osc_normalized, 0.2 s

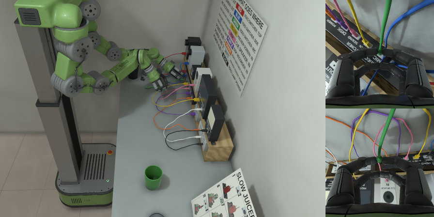R 513 57 124, 63 -13 -77, 21 98 0, 6, tips 19 -11 131, 18 11 130, -18 6 130, -18 -6 130. L 659 271 48, 79 -40 -46, 5 80 -60, 6, tips 18 11 131, 18 -11 131, -18 -5 130, -18 5 130. Base. Camera 316 -1140 1070, 12 73 -68, 99 -8 9

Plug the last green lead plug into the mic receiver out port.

[0.000, 0.000, 0.000, 0.000, 0.000, 0.000, 1.00, 0.000, 0.000, 0.000, 0.000, 0.006, 0.000, 0.000, 0.000, 0.000, 0.000, 0.000, 0.000, 0.028, 0.004, 0.001, 0.000, 0.000, 0.000, 1.00, 0.000, 0.000, 0.000, 0.000, 0.000, 0.000, 0.000, 0.000, 0.000, 0.000, 0.000, 0.000, 0.000, 0.000, 0.000]
